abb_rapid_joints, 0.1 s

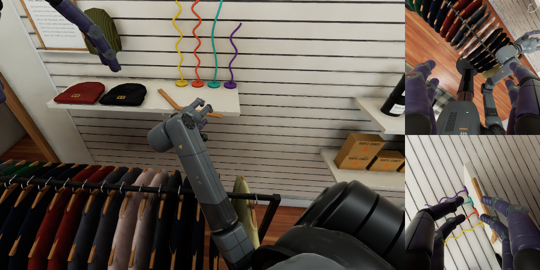R joints 5 0 8 123 122 76 63, 626 -493 1311, 38 -88 -27, 21 37 -91, 34, tips 22 -26 176, 22 27 176, -22 26 176, -22 -26 176. L joints 141 10 -116 69 -39 98 -39, 529 -82 1626, 0 0 -100, 0 -100 0, 151, tips 22 88 176, 22 -88 176, -22 -88 176, -22 88 176. Torso joints 934. Camera 115 -55 1765, 58 -50 -65, -65 -76 0
T_ROB_R: MoveAbsJ [5.2,-0.4,8.2,122.5,121.5,75.9,63.4], vmax, fine, tool0;
T_ROB_R: g_MoveTo 33.8;
T_ROB_R: Set_thumb [22.1,-26.3,175.6];
T_ROB_R: Set_index [22.1,26.8,175.8];
T_ROB_R: Set_middle [-22.1,26.3,175.8];
T_ROB_R: Set_ring [-22.1,-26.1,175.8];
T_ROB_L: MoveAbsJ [141.1,10.5,-115.6,69.3,-39.2,97.8,-39.3], vmax, fine, tool0;
T_ROB_L: g_MoveTo 151.3;
T_ROB_L: Set_thumb [22.1,87.6,175.9];
T_ROB_L: Set_index [22.1,-87.6,175.9];
T_ROB_L: Set_middle [-22.1,-87.6,175.9];
T_ROB_L: Set_ring [-22.1,87.7,175.9];
Set_torso [933.9];

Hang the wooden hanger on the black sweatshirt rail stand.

T_ROB_R: MoveAbsJ [-2.4,3.6,6.7,127.2,122.7,73.1,56.7], vmax, fine, tool0;
T_ROB_R: g_MoveTo 33.6;
T_ROB_R: Set_thumb [22.2,-26.2,175.5];
T_ROB_R: Set_index [22.1,27.3,175.8];
T_ROB_R: Set_middle [-22.1,26.8,176.0];
T_ROB_R: Set_ring [-22.1,-26.3,175.8];
T_ROB_L: MoveAbsJ [141.2,10.5,-115.6,69.5,-39.3,97.7,-39.3], vmax, fine, tool0;
